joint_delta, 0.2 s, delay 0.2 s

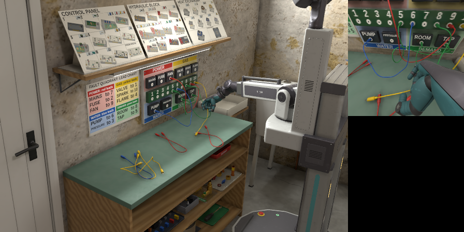R joints 25 80 33 38 -57 -10, 625 -118 125, 4 56 -82, 95 -28 -14, 20, tips 16 21 105, 17 75 105, 6 36 87, -9 31 78, -18 32 70. Torso joints 688. Base. Camera -425 2015 1027, 48 -79 -37, -85 -53 2

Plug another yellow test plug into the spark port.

R465448516567487311499t500499501i500500500m499500500r500500500l501500500 B500500500
